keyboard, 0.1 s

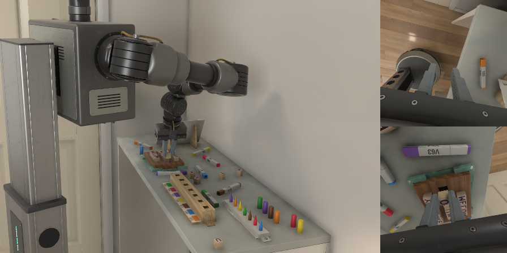R -68 531 1597, -9 96 26, -94 0 -34, 19. L -339 477 1855, 0 100 0, 94 0 34, 29. Base. Camera 597, 1 26 97, 100 -3 0

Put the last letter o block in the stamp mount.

R> f3 w1 x11
